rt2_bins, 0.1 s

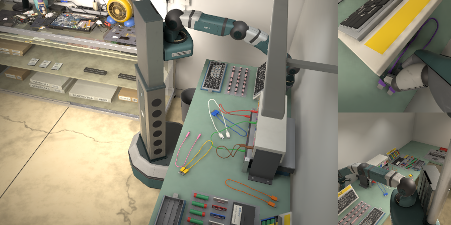R 560 -403 12, -35 -49 -80, 47 65 -60, 0, tips 46 47 118, 20 45 120, 5 40 64. Base. Camera -495 -1496 1255, 24 68 -69, 95 -33 0

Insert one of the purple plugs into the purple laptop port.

0 121 121 129 128 128 118 255 128 128 128 128 128 128 128 128 128 128 128 128
